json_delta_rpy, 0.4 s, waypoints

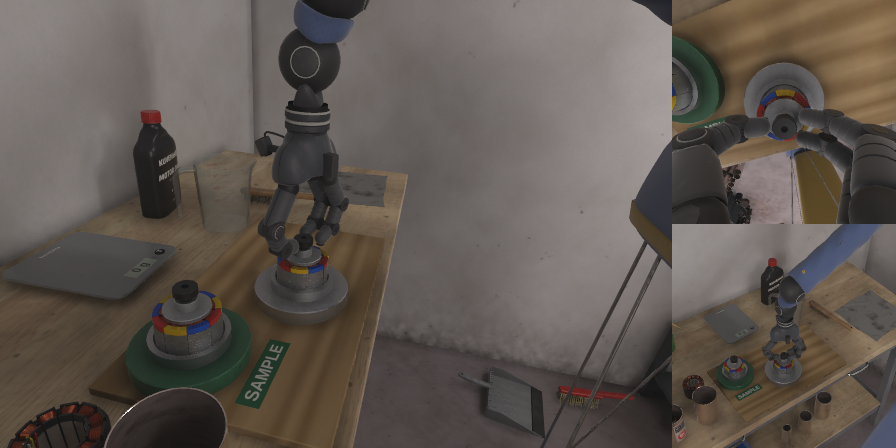R 667 65 104, 0 0 -100, -32 -95 0, 32, tips 0 -28 159, 15 26 160, -15 26 160. Camera 494 572 399, 21 -88 -43, -96 -27 7

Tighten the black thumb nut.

{"arm": {"position": {"x": -0.5, "y": -0.1, "z": -0.2}, "rotation": {"roll": 0.2, "pitch": 0.1, "yaw": 19.0}, "grip": 0.22, "thumb": {"thumb_x": 0.0, "thumb_y": 0.1, "thumb_z": 0.0}, "index": {"index_x": 0.0, "index_y": 0.2, "index_z": 0.1}, "middle": {"middle_x": 0.0, "middle_y": -0.7, "middle_z": -0.8}}}
